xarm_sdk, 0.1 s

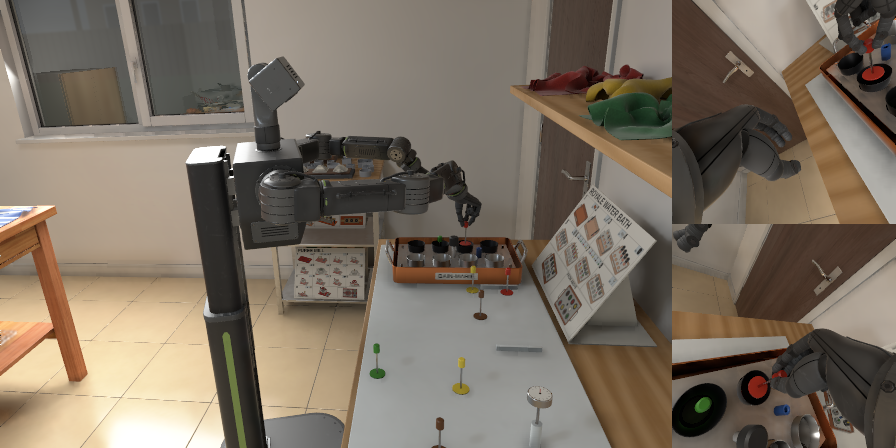R 637 117 141, 0 2 -100, 92 40 0, 6, tips 12 29 105, 20 46 105, 5 50 105, -8 35 50, -18 34 45. L 582 318 164, 0 -1 -100, -99 11 0, 28, tips 12 -19 105, 20 -59 105, 6 -59 106, -8 -34 55, -18 -33 50. Base. Camera 61 -1298 709, 11 93 -35, 99 -14 -6
right.set_servo_cartesian([636.9, 117.0, 141.0, 179.8, -1.0, 113.7])
right.set_gripper_position(67)
right.move_thumb(12.2, 29.1, 104.7)
right.move_index(19.9, 45.6, 105.3)
right.move_middle(5.1, 50.4, 105.0)
right.move_ring(-8.1, 34.8, 49.8)
right.move_little(-17.8, 34.1, 45.0)
left.set_servo_cartesian([582.3, 317.8, 163.9, -179.9, -0.3, -96.1])
left.set_gripper_position(291)
left.move_thumb(12.5, -19.2, 104.8)
left.move_index(20.1, -59.5, 105.2)
left.move_middle(5.6, -59.2, 105.6)
left.move_ring(-8.3, -34.1, 55.1)
left.move_little(-18.0, -32.8, 50.0)
base.move(0.0, 0.0, 0.0)

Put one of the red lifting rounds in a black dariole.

right.set_servo_cartesian([635.4, 117.9, 104.1, 179.3, -1.7, 113.8])
right.set_gripper_position(0)
right.move_thumb(11.6, 34.4, 103.5)
right.move_index(19.7, 44.6, 105.0)
right.move_middle(5.0, 46.1, 103.1)
right.move_ring(-8.2, 34.7, 49.8)
right.move_little(-18.2, 34.1, 44.7)
left.set_servo_cartesian([582.4, 317.8, 163.7, -179.9, -0.2, -96.1])
left.set_gripper_position(289)
left.move_thumb(12.3, -19.1, 104.8)
left.move_index(20.1, -59.1, 105.1)
left.move_middle(5.6, -59.3, 105.5)
left.move_ring(-8.3, -34.0, 55.1)
left.move_little(-18.2, -32.7, 49.8)
base.move(-0.1, -0.2, 0.0)
